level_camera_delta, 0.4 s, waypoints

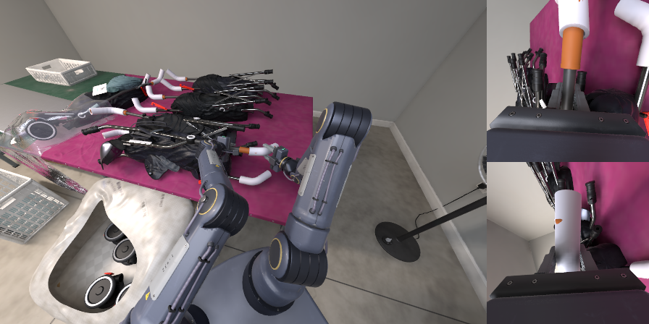R 106 558 585, -58 16 80, -10 96 -27, 40. L -55 558 604, 39 57 72, -15 81 -56, 19. Camera 1506, 0 74 67, 100 0 0

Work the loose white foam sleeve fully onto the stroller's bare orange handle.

R492498492501500500460 L502500509501501501491
